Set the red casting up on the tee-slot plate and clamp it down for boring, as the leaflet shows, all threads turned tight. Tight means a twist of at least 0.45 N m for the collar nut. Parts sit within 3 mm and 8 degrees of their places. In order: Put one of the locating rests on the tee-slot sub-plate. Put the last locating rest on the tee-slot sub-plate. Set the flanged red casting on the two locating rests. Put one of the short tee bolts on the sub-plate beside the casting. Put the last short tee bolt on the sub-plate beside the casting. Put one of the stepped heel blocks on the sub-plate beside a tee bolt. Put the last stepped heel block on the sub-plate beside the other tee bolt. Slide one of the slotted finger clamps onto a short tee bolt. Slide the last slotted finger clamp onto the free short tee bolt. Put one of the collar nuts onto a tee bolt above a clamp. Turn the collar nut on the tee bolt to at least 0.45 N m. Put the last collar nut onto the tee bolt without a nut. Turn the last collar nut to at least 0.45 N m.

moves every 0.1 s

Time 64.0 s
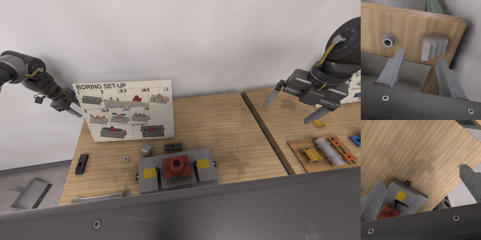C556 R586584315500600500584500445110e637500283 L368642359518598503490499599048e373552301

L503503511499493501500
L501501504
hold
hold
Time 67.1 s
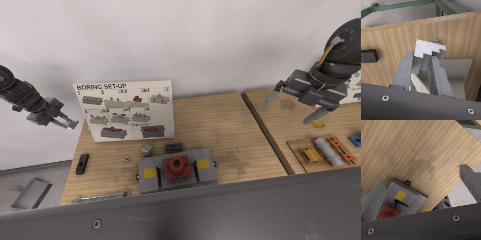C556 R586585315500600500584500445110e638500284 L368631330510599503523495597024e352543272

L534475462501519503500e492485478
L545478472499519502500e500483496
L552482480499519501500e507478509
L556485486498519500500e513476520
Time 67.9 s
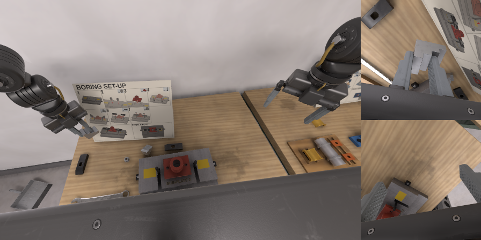C556 R586585315500600500584500445110e637500284 L408617314508600495570498571024e359529280

L559490492495519498500
L560490492495519498500e540486541
L558489492496519498500e543485538
L549490493497516498500e538488530
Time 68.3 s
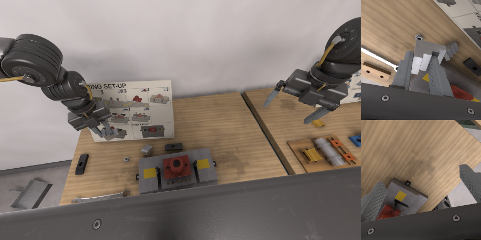C556 R586585315500600500584500445110e637500283 L432613310507599487587501549024e374524296

L538492495498512498500
L521495497499506499500
hold
hold
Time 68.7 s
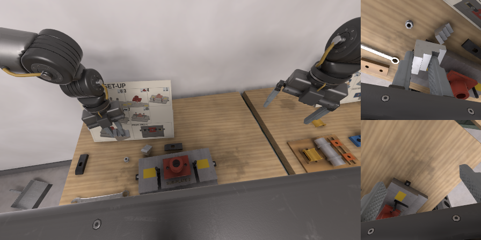C556 R585585315500600500584500445110e637500283 L442611309507599484592500540024e382522303

hold
hold
L501499500 B496500497
B485500487
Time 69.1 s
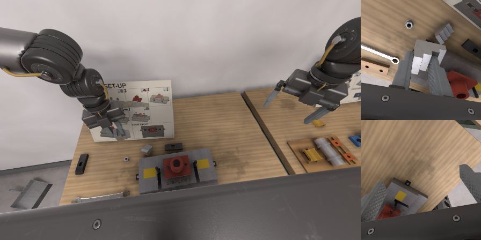C556 R586585315500600500584500445110e637500283 L442612309507598484592500540024e382522302

L501498498500501500500 B470501473
R502498493 L502497495 B457502459
B448502452
B444503451
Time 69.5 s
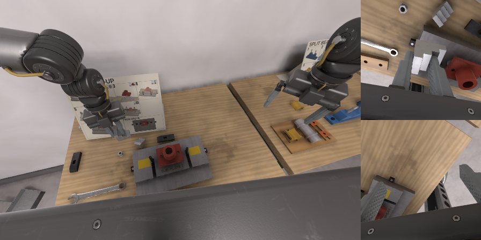C556 R586585314500600500584500445110e637500283 L442612309507598484592500539024e382522302

B445503451
L498500502 B453502458
B465501471
B479501483
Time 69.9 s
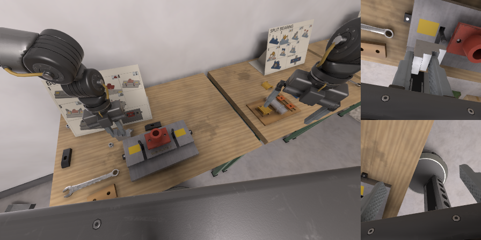C555 R586584315500600501584501445110e637500285 L442611310506599485592500539024e382522304

R498501505 L498500503
hold
hold
hold
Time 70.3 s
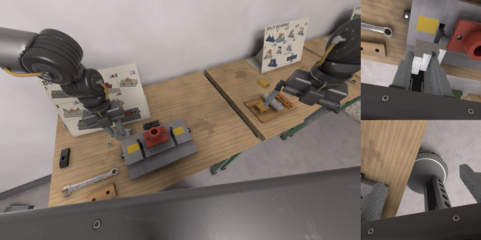C556 R586585315500600500584500445110e637500283 L442612309507598484592500539024e382522302

R500499497
hold
L500499499
hold
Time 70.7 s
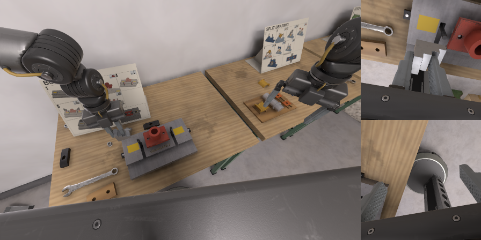C556 R585585315500600500584500445110e637500284 L442611309507599484592500539024e382522303

hold
hold
L493506513
L487515527
